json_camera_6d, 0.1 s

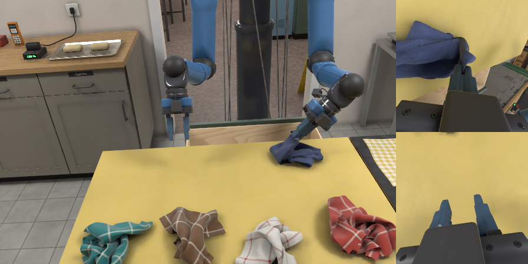R -61 14 1147, 6 100 5, -100 6 5, 40. L 323 11 1159, -62 67 40, -78 -54 -30, 4. Base. Camera 1547, -7 -84 -54
{"right": {"position": [-0.061, 0.014, 1.147], "rotation": [-0.043, 0.049, -0.998, -0.997, 0.055, 0.045], "gripper": 0.040}, "left": {"position": [0.323, 0.011, 1.159], "rotation": [-0.014, 0.502, -0.865, -0.785, -0.542, -0.301], "gripper": 0.004}, "base": [0.000, 0.000, 0.000]}

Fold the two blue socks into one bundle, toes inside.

{"right": {"position": [-0.061, 0.014, 1.146], "rotation": [-0.043, 0.049, -0.998, -0.997, 0.055, 0.045], "gripper": 0.040}, "left": {"position": [0.342, 0.025, 1.166], "rotation": [-0.070, 0.531, -0.844, -0.707, -0.624, -0.334], "gripper": 0.000}, "base": [0.000, 0.000, 0.000]}
